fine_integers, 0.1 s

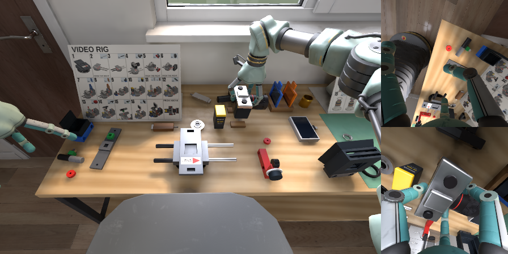R 634 -224 116, 0 0 -100, -2 -100 0, 63, tips 0 -44 146, 32 20 146, -32 19 146. L 356 399 191, 0 0 -100, 64 77 0, 120, tips 0 6 145, 86 -49 137, -86 -49 138. Base. Head -1 49. Camera 105 0 566, 65 -1 -76, -2 -100 0
63403,-22364,11610,31400,-247,-61,6312,0,-4427,14575,3196,1970,14561,-3151,1913,14552,35649,39863,19079,10758,29513,42,12007,0,575,14526,8622,-4946,13734,-8588,-4916,13770,0,0,0,-180,8596

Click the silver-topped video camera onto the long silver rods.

62788,-21581,15778,31391,-242,-17,4855,0,-1327,13575,696,-430,13161,-731,-337,13251,35599,39881,19096,10757,29514,52,12003,0,560,14519,8685,-4960,13738,-8577,-4919,13778,-1,-14,-2,-176,8596
